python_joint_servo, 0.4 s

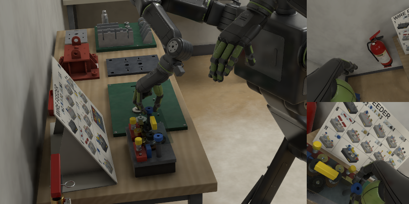R joints 115 42 -122 134 -121 84 -60, 410 -182 991, 0 -1 -100, 91 -42 0, 18, tips 14 30 124, 24 63 125, 5 64 125, -10 43 56, -22 42 51. L joints 128 54 -80 113 95 -100 60, 402 211 1279, 0 0 -100, -100 0 0, 96, tips 15 12 123, 21 -106 124, 4 -106 125, -13 -107 122, -28 -104 102. Torso joints 448. Base. Camera 1109 1028 1766, -45 -76 -47, -85 53 -4
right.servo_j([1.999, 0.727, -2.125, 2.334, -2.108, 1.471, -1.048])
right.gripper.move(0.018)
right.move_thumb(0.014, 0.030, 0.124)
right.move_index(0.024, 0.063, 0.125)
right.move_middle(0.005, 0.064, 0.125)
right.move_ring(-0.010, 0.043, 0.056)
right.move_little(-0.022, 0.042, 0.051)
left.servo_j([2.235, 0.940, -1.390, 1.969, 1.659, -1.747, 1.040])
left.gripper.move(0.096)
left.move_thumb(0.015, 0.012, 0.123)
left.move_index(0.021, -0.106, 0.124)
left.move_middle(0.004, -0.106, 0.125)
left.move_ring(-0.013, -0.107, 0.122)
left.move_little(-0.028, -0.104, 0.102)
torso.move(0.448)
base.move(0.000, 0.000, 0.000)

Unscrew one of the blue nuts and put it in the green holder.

right.servo_j([2.102, 1.037, -2.258, 2.339, -2.154, 0.875, -2.002])
right.gripper.move(0.003)
right.move_thumb(0.015, 0.048, 0.118)
right.move_index(0.022, 0.055, 0.122)
right.move_middle(0.006, 0.054, 0.121)
right.move_little(-0.021, 0.041, 0.052)
left.servo_j([2.234, 0.940, -1.391, 1.969, 1.657, -1.747, 1.040])
